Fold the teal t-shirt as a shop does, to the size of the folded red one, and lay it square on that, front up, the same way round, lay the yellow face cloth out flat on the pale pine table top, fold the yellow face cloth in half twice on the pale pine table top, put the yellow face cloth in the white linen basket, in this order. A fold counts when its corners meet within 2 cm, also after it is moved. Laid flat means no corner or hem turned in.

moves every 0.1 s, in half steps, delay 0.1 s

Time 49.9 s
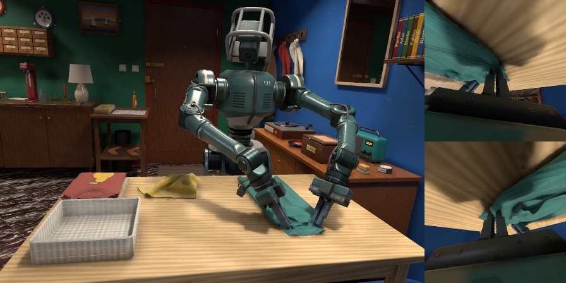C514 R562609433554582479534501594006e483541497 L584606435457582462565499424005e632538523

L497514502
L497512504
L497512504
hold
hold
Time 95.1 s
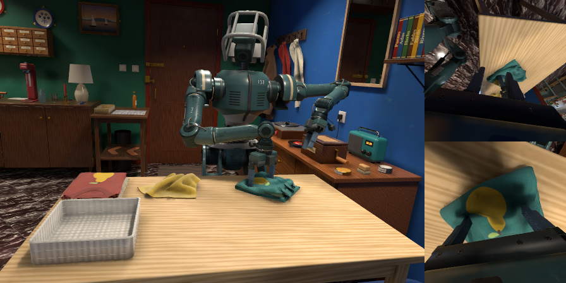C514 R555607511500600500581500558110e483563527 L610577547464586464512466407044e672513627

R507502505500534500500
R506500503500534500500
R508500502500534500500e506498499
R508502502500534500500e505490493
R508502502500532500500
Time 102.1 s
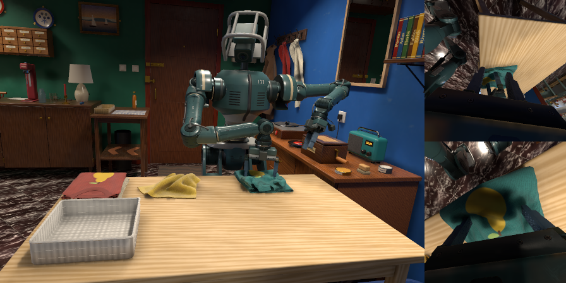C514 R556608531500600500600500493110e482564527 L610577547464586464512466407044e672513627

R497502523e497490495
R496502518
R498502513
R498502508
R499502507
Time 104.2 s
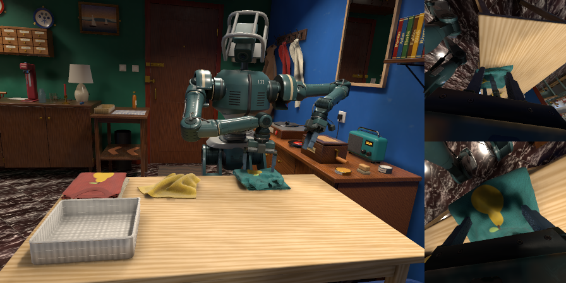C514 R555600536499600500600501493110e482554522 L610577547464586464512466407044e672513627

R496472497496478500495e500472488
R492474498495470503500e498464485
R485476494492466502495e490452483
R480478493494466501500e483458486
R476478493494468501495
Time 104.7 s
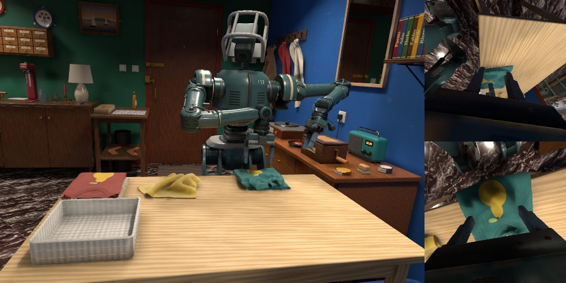C514 R553593535499600494598502518096e480543518 L610577547464586464512466407044e672513627

R475480491494468501500
R474480490492466502495
R472482491493466504500
R471484489495468503495
R472488491494468501500
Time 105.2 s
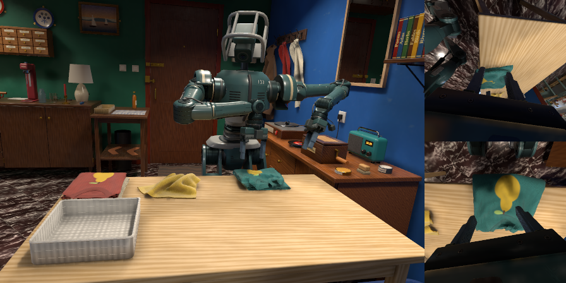C514 R546588532500599488589505545086e475538517 L610577547464586464512466407044e672513627

R473488492494466501497
R476488493491466500500
R479490491488466500497
R479490491487466498500
R480490493487466498497
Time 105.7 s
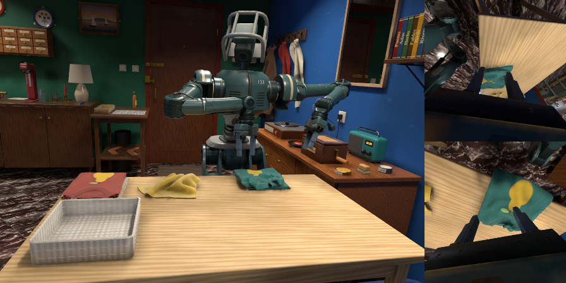C514 R539584530506598480568511573075e463533518 L610577547464586464512466407044e672513627

R480492493487466498500
R482492492489466497497
R482492492489466497500
R481492495487466498497
R481492495487466498500
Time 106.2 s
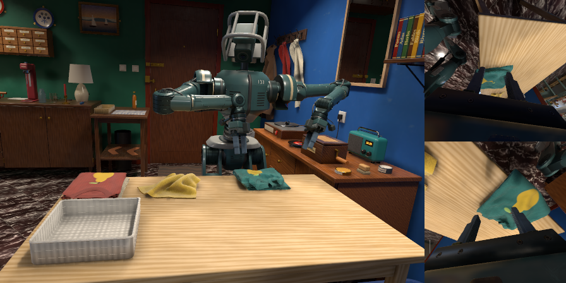C514 R534582528515595473544518588069e453531521 L610577547464586464512466407044e672513627

R482494492487466498500
R483496494487466498500
R483496494489468497496e452486529
R485498494491472496500
R490498494492478498500
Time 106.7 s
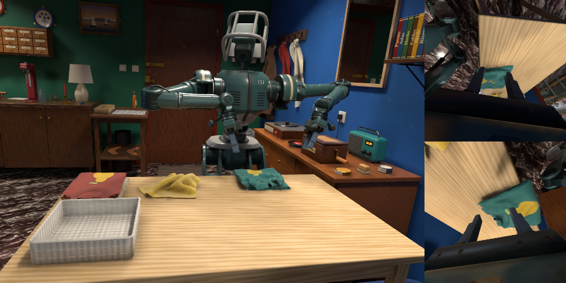C514 R529580526527591469515528595062e440529528 L610577547464586464512466407044e672513627

R495500496496488500500
hold
R499500498
hold
hold
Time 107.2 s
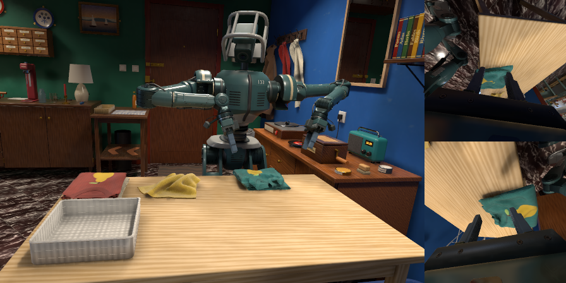C514 R528580525531590468505532595062e436528531 L610577547464586464512466407044e672513627

hold
B496500500
B484500500
B468500500
B455500500
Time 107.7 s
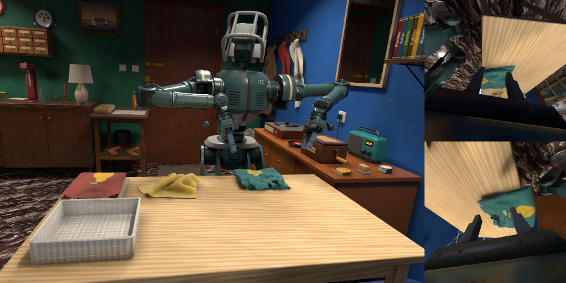C514 R527580529531590469505531595062e436528534 L610577551464586464512466407044e672513629

B449500500
B452500500
B461500500
B475500500
hold
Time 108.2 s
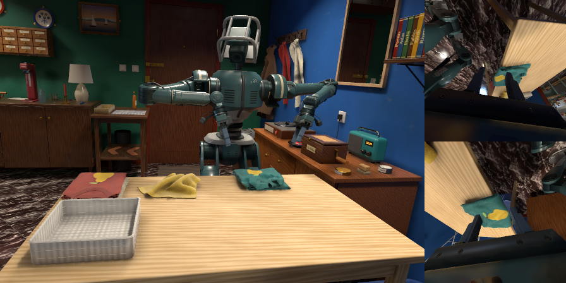C514 R522580554531589468505532595062e431528558 L605577576464586464512465407044e667513654

hold
hold
hold
hold
hold
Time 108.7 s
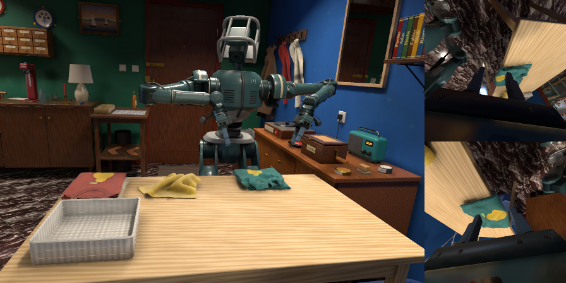C514 R522580554531590468505532595062e431528560 L605577576464586464512466407044e667513656

hold
R501502497499498498500 L495504496498500501515
R500506496497496499500 L490508490498502501500
R502514492495492498500 L480514484496504500500
R505520488492488498500 L469518476491504500500
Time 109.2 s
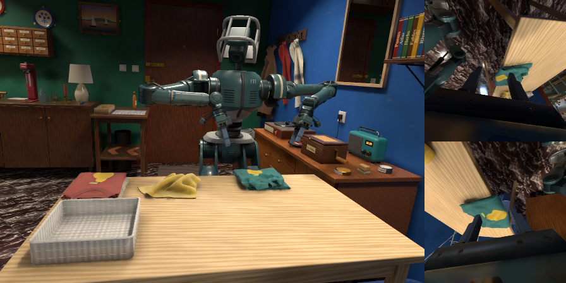C514 R523582553533589468502534594062e430529561 L603579574464585463510464407059e668517653

R505526484490484494500 L458524471488504502500
R503530480487480493500 L451530465485506502500
R504530482485478494500 L449532462485506502500
R507530484485478494500 L452532463485506502500
R508530489484478493500 L457532469483508503500
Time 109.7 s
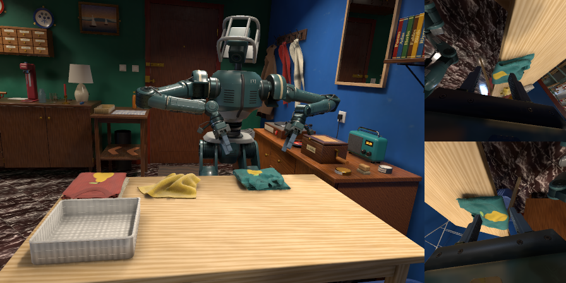C514 R524589549544582464487545588062e426533566 L590587564460579454506452412059e667538641

R503528494483480491500 L460528474480506502500
R503524498480486488500 L465526478477504504500
R505522502477490488500 L467522482478502505500
R508516502483494489500e488538527 L476516486482500505500
R505510502489496492500e489546534 L486510492488500502500
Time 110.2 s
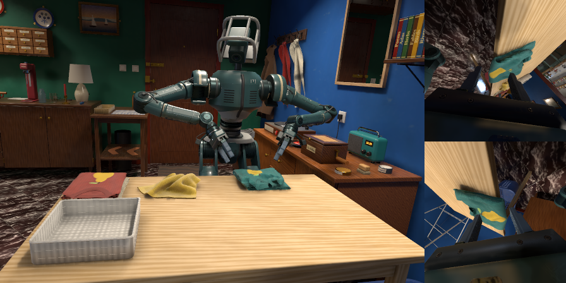C514 R526596548556571458482560578062e422538571 L581593559456569443504438422059e664549638

R503508501493498495500e488552541 L492508493491500500500
R508506502493496495500e493566550 L492508493492500502500
R508506502492496493500e496576562 L490508494492500502500
R500510500493498495500e497578577 L490508494492500502500
R500510500490498494500e506582588 L490508494490500503500
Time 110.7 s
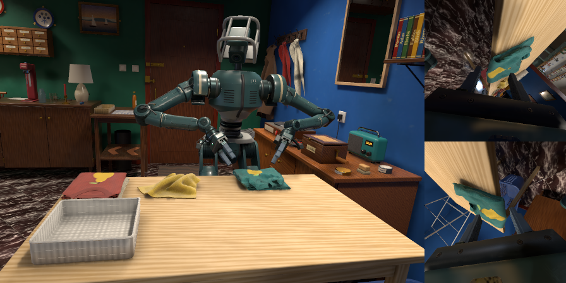C514 R527598548561564454483568572062e420559588 L578596557455563437505431428059e661555639

R501512502487498493500e513582598 L487510493488500502500
R501512502487498493500e518568593 L484510493486500503500
R502514499486496492500e520552585 L484510493484500504500e470546533
R504516500483494489500e523542583 L483512491480500504500e447572561
R508514502480494488500e520532573 L487514493480500504500e438574569
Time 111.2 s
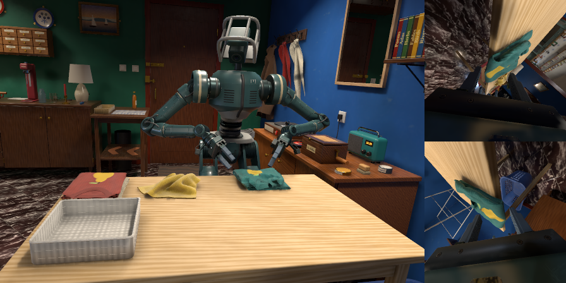C514 R528601548567554449486576563062e423573607 L574599555452553430507423437059e657562643

R506512503483496489500e515520551 L493512495483500503500e449552556
R505508502487498493500e510512534 L495508496488498502500e462534539
R504504500493498495500e509508520 L498504497492498502500e475520525
R503504501496498497500 L500502500494500501500
L500502500
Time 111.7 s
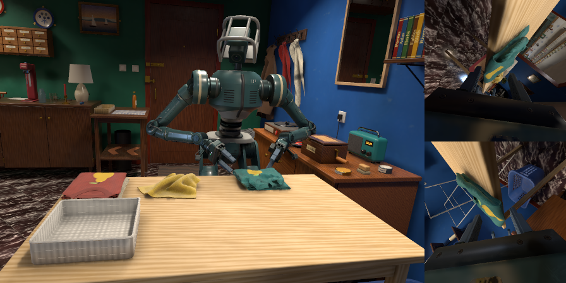C514 R529603549572542445490585552062e427579620 L573601554451542423510415448059e645575657

hold
hold
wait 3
R501498497
hold
hold
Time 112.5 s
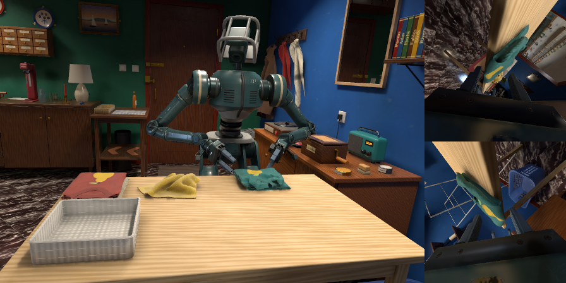C514 R529603549572542445490585552062e427579620 L573601554451542423509415448059e644575657

hold
R503504501 L496502500
R507506501e516514512 L492504498e484516504
R515508498e525522516 L485508494e472524504
R521512497e529524511 L482512492e470526500
R525514495499500498500e534526508 L480514488e467528498
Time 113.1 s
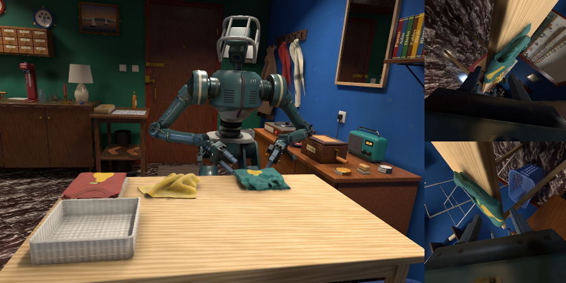C514 R532605548572542445490585552062e432583622 L570603553451542423509415448059e640579657

R525514491e537526509 L480514484e463530495
R520512487e534520504 L486512483e468524492
R514508483500500500491e526516497 L492510482500500500493e478516489
R508506482e518510492 L496506481e487512489
R506502483500500500492e514508492 L502504483500500500493e490508490
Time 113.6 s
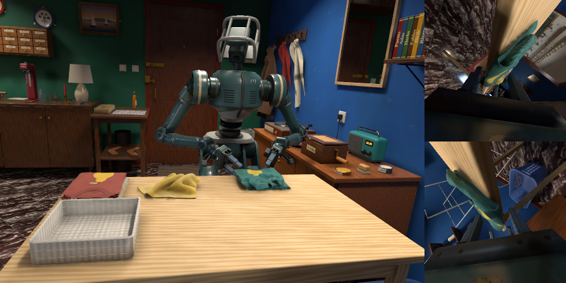C514 R537608545573541445491585552054e439588623 L566606549451542423510415448053e633585656

R502502487e511506496 L504502486e490506494
R500500491e510506501 L502500492e492506498
R500500496e505504502
hold
L500500500
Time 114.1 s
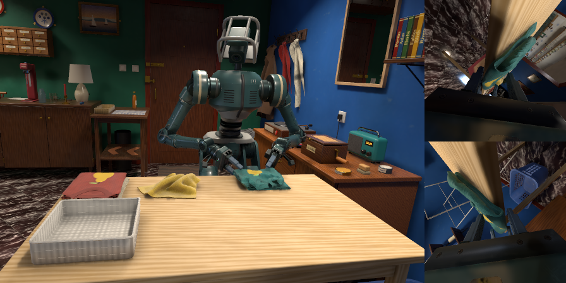C514 R538608543573541445491585552050e442589622 L567606546451542423510415448050e631586654

R500500500500500500490 L500500500500500500490
hold
hold
hold
R500500500500500500490 L500500500500500500490
hold
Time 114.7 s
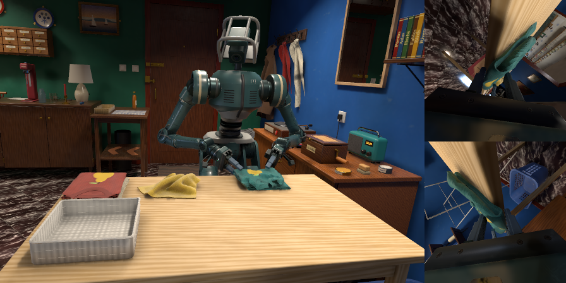C514 R538608543573541445491585552040e442589622 L567606546451542423510415448040e631586654

Re508504507 Le489504504
hold
R500500500
hold
hold
hold
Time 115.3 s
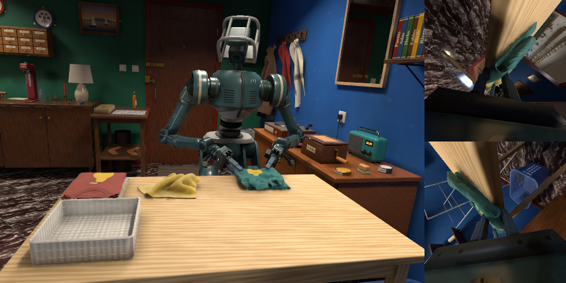C514 R538608542573541445491585552030e443590623 L567606546451542423510415448030e630587655

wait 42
R500500500500500500490 L500500500500500500490
R500500500500500500490 L500500500500500500490
R500498500500500500490 Le490504503
hold
R500500500 L500500500
hold
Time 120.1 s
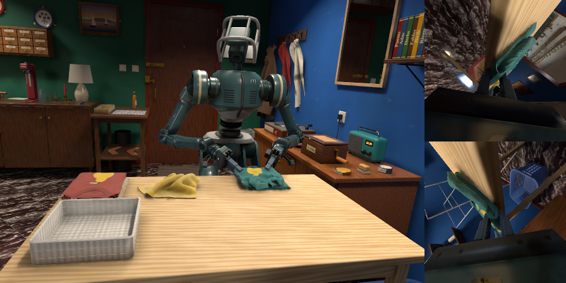C514 R537608542573541445491585552020e443590623 L567606546451542423510415448020e628587655

R500500500500500500493 L500500500502500499492
hold
hold
hold
R500500500500500500495 L500500500500500500495
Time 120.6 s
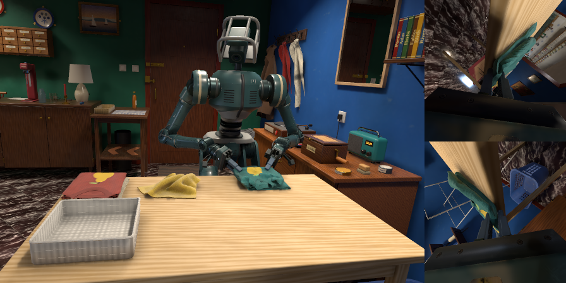C514 R538608542573541445491585552013e443590623 L567606546451542424509415447012e628588655

hold
hold
hold
R500500500500500500495 L500498500
R502500499500500500495
L501500497
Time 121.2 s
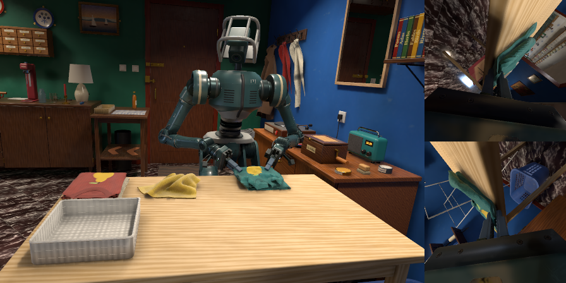C514 R538607542573541445491585552007e443590623 L567606546451542424509415447008e628588655

R500502500
L500500500
hold
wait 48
R500498500501500502500 L500496500
R500494500503500501500 L499492498
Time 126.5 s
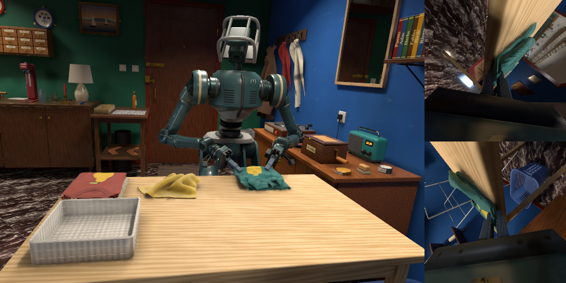C514 R538607542573541445491585552007e443590623 L567606546451542424509415447008e628588655

R501488497503500501500 L501488497503500501500
R500480496505500502500 L501482497505500502500
R502472495507500501500 L502474495507500501500
R503468494507500501500 L502468492507500501500
R502462492508500502500 L502462492510500501500
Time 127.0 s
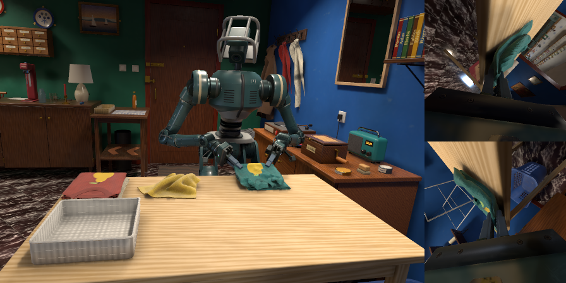C514 R538602541572545447490582556007e444590620 L567600545451546426510418443008e629588651

R501456490511500503500 L502458492511500503500
R502454487513500502500 L502456487513500502500
R503454485513500502500 L503456485513500502500
R503456485515500503500 L503458485515500503500
R505456484517500502500 L502460483516500505500
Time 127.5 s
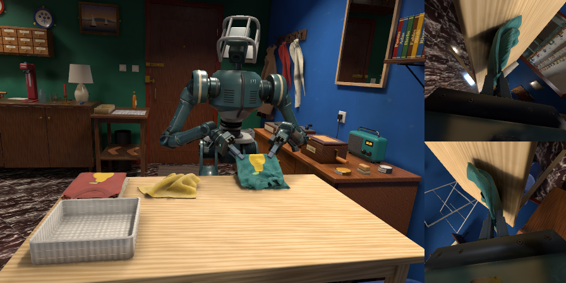C514 R538589538571553453488574566007e448591608 L568588541450553432512426434008e631588639

R505458481517500502500 L503458480515500503500
R504460479515500503500 L504460479517500502500
R503460477515500503500 L504462479517500502500
R503460477518500504500 L505462476515500503500
R503460477518500504500 L505460476515500503500
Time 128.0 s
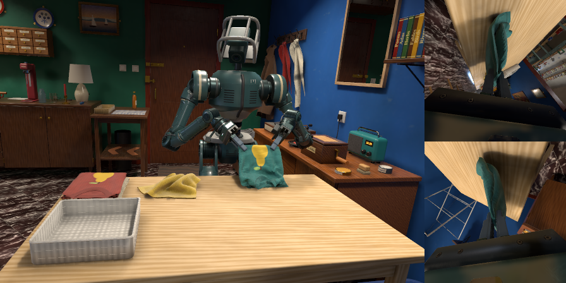C514 R540578532569562462486562577007e454588590 L569576536448562441514438423008e631584621

R503460477515500503500e531482444 L505460476515500503500
R504460475514500501500 L504462475515500503500
R505460472514500501500 L505462472515500503500
R505462472514500504500 L504462470514500501500e488474442
R505462472514500504500 L507464471513500502500e486474446
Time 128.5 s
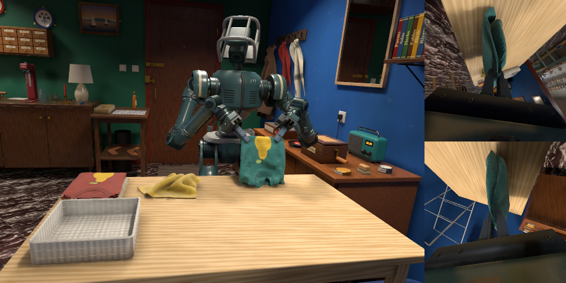C514 R541568525568567471485552584007e460583578 L570566529447568449516449415008e630579608

R505462472514500501500 L505462472513500502500
R505460472514500501500 L505462472513500502500
R504460475514500504500 L504460475513500502500
R505458476513500502500 L505460476513500502500
R504458479510500501500 L505460476511500503500
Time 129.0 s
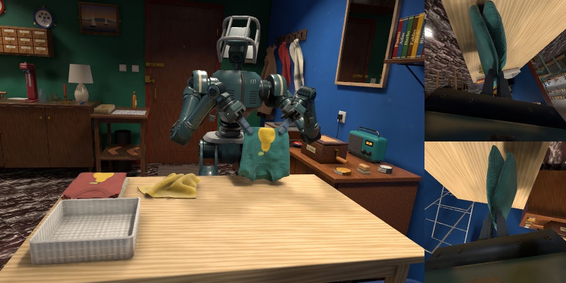C514 R543556517566573481484539591007e468571562 L571554521445573459516462409008e627568591

R503458480508500502500e500452463 L503460480510500501500
R504458482508500502500e489444463 L503458480507500501500e499456466
R502458483509500500500e489446467 L504458482507500501500e509452472
R503462485507500501500e497456474 L503462485508500502500e508456477
R502466487505500502500e500460479 L502468487505500502500e508460482
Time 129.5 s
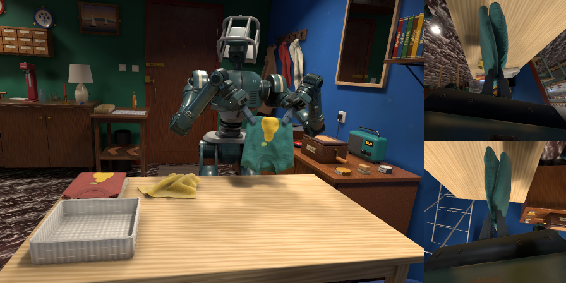C514 R543545512565575487483531593007e468557553 L572543516444575465517469406008e627556582

R502474492505500502500e496466484 L501474490504500500500e509466488
R501480493504502500500e493472488 L503480494504500500500e509472491
R500486496 L502486495503500501500e503484494
R501490497502500499500 L501492497e500492496
hold
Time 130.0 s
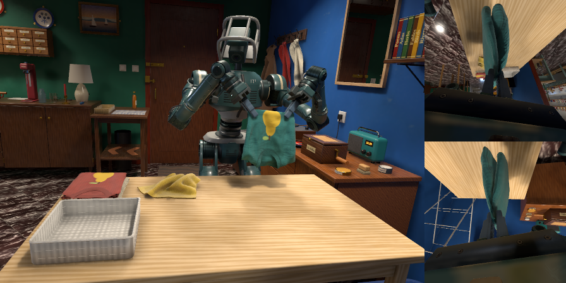C514 R544540510565576489484528595007e467551550 L573538514443576468517472405008e629550580

hold
L500500500
hold
hold
hold
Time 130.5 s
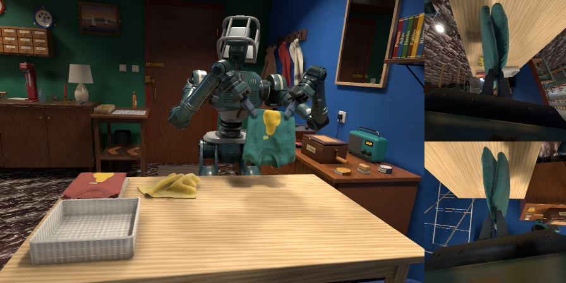C514 R544540510565575489484528595007e467551550 L573538514443576468517472405008e629550580

hold
hold
hold
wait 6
B501498500
B501495500
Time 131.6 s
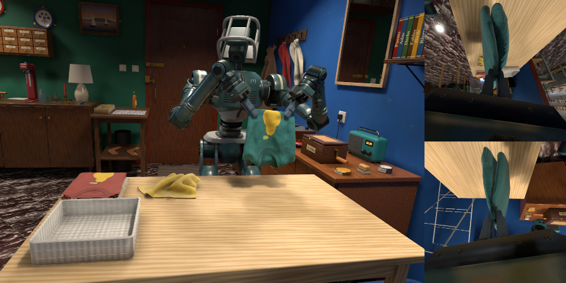C514 R544540510565575489483528595007e467551550 L573538514443576468517472405008e629550580

B500493500
B500491500
B500489500
B500486500
B500484500
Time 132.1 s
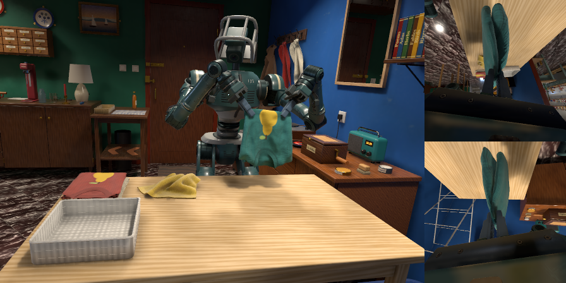C514 R539540509565576489483528595007e462551549 L568538513443576468517472405008e623550579

B501482500
B501480500
B501478500
B500476500
B500474500
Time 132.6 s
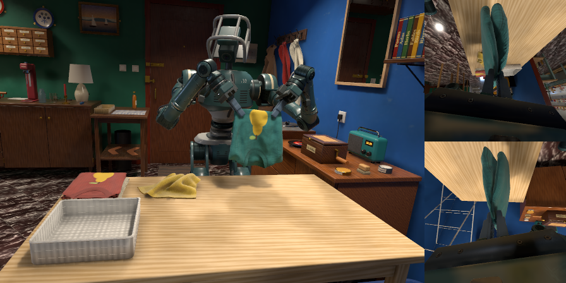C514 R530540507565576489483528595007e453551547 L559538511443576468517472405008e615550577

B501472500
B501471500
B501470500
B501468500
B501466500
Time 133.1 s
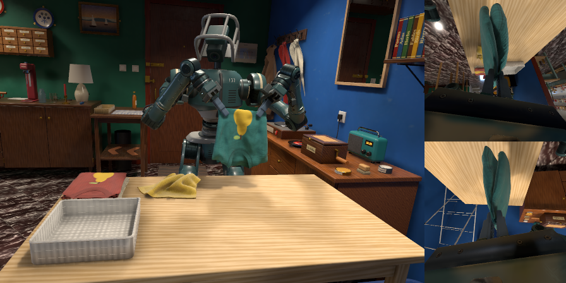C514 R513540504565576489483528595007e434551543 L542538508443576468517472405008e596550573

B501465500
B501464500
B501464500
B501463500
B501462500
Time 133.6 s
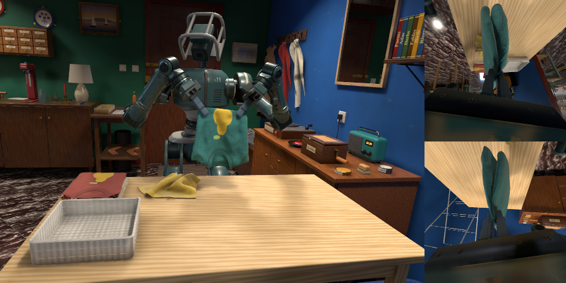C514 R493540500565575489483528595007e415551539 L522538504443576468517472405008e576550569

B501461500
B501461500
R500500500 B501461500
B501460500
B501460500
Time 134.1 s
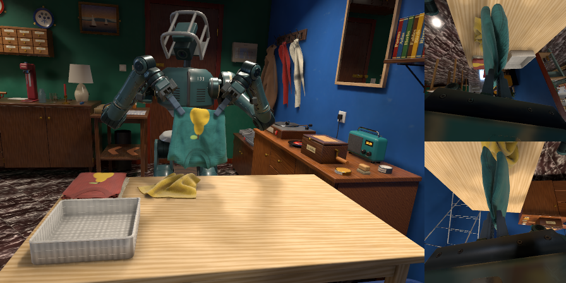C514 R472540495565575489483528595007e393551535 L501538500443576468517472405008e555550564

B501460500
B501461500
B500461500
B500461500
B501462500
